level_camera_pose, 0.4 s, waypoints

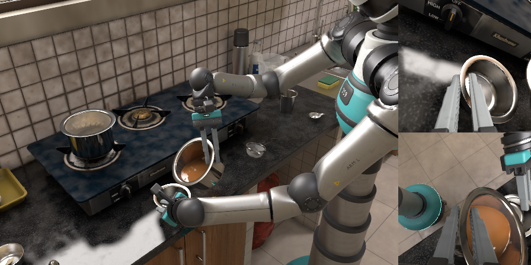R 26 638 842, 12 87 -48, -99 10 -7, 16. L -122 762 785, -41 59 70, 52 -48 71, 12. Camera 804, -1 54 84, 100 2 0
R507660461512587452401510493016 L469690446459559570552452571012

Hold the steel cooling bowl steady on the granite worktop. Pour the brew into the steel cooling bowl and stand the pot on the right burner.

R506659460514587453401512493000 L470690446459558570552452570008
